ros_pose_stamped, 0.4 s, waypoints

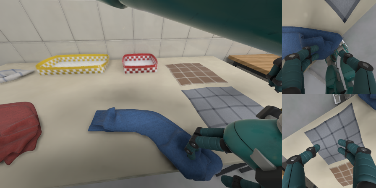R 367 -354 928, 0 -1 -100, 33 94 -1, 45, tips 0 -31 146, 12 30 147, -12 30 147. L 249 -144 814, 13 12 -98, -70 -69 -17, 52, tips 0 35 145, 12 -34 146, -12 -34 147. Base. Head 0 40. Camera 193 0 1050, 77 0 -64, 0 -100 0
right_pose: {position: {x: 0.3674, y: -0.3544, z: 0.9275}, orientation: {x: -0.168, y: -0.986, z: 0.003, w: 0.001}}
right_gripper: {position: 0.0448}
right_thumb: {thumb_x: 0.0000, thumb_y: -0.0315, thumb_z: 0.1456}
right_index: {index_x: 0.0115, index_y: 0.0304, index_z: 0.1470}
right_middle: {middle_x: -0.0115, middle_y: 0.0304, middle_z: 0.1467}
left_pose: {position: {x: 0.2487, y: -0.1436, z: 0.8136}, orientation: {x: -0.920, y: 0.383, z: -0.035, w: 0.080}}
left_gripper: {position: 0.0519}
left_thumb: {thumb_x: 0.0000, thumb_y: 0.0350, thumb_z: 0.1455}
left_index: {index_x: 0.0115, index_y: -0.0341, index_z: 0.1464}
left_middle: {middle_x: -0.0115, middle_y: -0.0339, middle_z: 0.1466}
base: {forward: 0.0000, left: 0.0000, turn_left: 0.000}
head: {pan: -0.002, tilt: 0.697}

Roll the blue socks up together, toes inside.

right_pose: {position: {x: 0.3675, y: -0.3547, z: 0.9273}, orientation: {x: -0.168, y: -0.986, z: 0.003, w: 0.001}}
right_gripper: {position: 0.0450}
right_thumb: {thumb_x: 0.0000, thumb_y: -0.0316, thumb_z: 0.1455}
right_index: {index_x: 0.0115, index_y: 0.0305, index_z: 0.1470}
right_middle: {middle_x: -0.0115, middle_y: 0.0305, middle_z: 0.1466}
left_pose: {position: {x: 0.2524, y: -0.1211, z: 0.8127}, orientation: {x: -0.920, y: 0.382, z: -0.034, w: 0.081}}
left_gripper: {position: 0.0524}
left_thumb: {thumb_x: 0.0000, thumb_y: 0.0345, thumb_z: 0.1455}
left_index: {index_x: 0.0115, index_y: -0.0339, index_z: 0.1462}
left_middle: {middle_x: -0.0115, middle_y: -0.0342, middle_z: 0.1466}
base: {forward: -0.0019, left: -0.0211, turn_left: 0.000}
head: {pan: -0.003, tilt: 0.697}
